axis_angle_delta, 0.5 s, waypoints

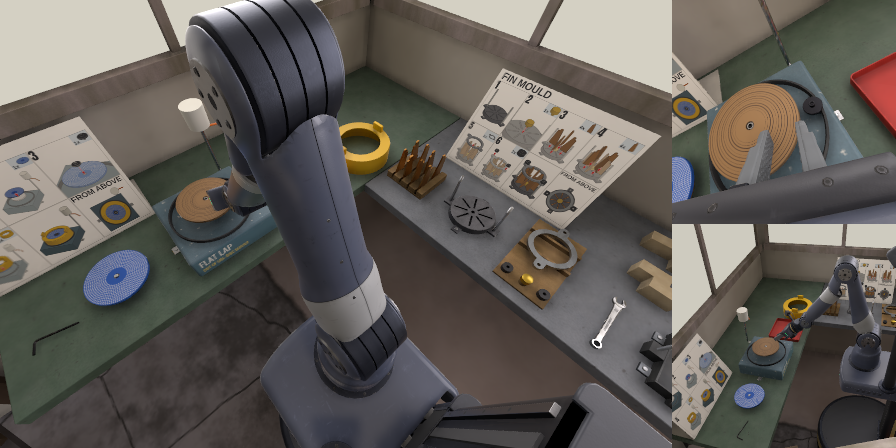R 538 -3 157, 76 -2 -66, -13 -98 -12, 28. Base. Camera -5 107 714, 43 -37 -82, -65 -76 0

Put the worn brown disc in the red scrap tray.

position: -3.1 2.4 -0.1; rotation: 0.79 -0.37 -0.49 49.9
base: 0.0 0.0 0.0
